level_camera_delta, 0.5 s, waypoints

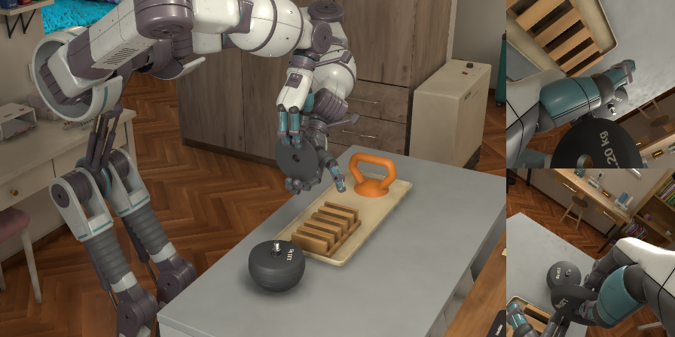R 84 692 1546, 1 100 1, -53 2 -85, 10, tips 22 40 153, 34 71 154, 10 70 154. L 78 799 1527, -53 0 -85, 0 -100 0, 0, tips 124 -79 91, 30 -60 150, 7 -61 148. Base. Camera 1004, -1 45 89, 100 3 0

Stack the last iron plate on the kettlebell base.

R476502455529509479490t503531488i497486494m497484491 L499497486500510500500t500500500i499503498m500500500 B500500500
